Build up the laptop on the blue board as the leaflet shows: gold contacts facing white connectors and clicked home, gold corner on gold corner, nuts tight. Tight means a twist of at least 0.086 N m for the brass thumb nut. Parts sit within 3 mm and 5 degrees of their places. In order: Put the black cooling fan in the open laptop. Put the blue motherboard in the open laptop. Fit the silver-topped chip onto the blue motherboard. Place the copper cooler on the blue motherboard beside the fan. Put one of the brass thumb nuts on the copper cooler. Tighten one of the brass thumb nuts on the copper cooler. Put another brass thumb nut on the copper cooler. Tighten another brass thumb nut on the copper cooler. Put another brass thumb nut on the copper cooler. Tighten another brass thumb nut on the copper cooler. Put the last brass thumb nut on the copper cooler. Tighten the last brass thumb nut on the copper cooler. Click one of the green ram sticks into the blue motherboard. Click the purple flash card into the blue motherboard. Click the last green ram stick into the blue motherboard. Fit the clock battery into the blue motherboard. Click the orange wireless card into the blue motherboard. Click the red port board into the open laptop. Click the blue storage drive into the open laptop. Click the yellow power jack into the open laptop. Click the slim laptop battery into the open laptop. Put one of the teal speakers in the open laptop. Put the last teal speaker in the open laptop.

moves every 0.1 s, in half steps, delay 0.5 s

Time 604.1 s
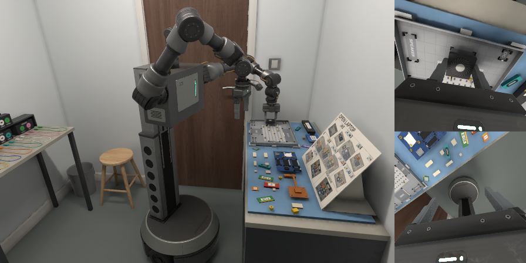C524 R551606529500600500450500413110e495505508 L623669656501600500598499483055e584573695

L502528499e503520501
L500520500e499522503
L500512500
L500508500
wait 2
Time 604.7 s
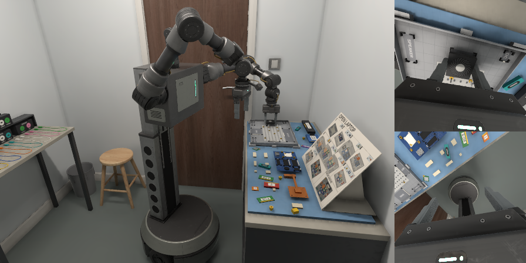C524 R551606529500600500450500413110e495505508 L623672656501600500599499483055e584574694

hold
hold
hold
L500502500
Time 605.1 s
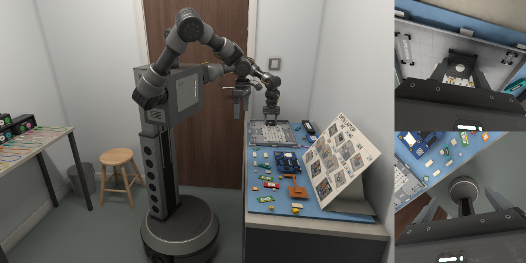C524 R550606529500600500450500413110e495505508 L623674656500600500599500483055e585577694

L500496500
L500494500
hold
hold
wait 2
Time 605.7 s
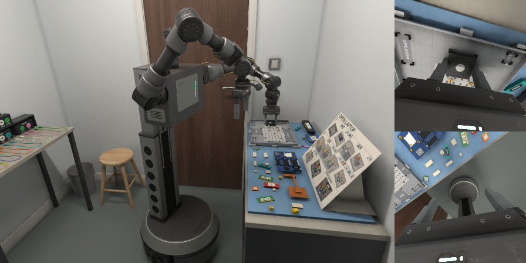C524 R551606529500600500450500413110e495505508 L623674656500600499599500483055e584577694

L500504500
L500510500
L500510500
L500508500
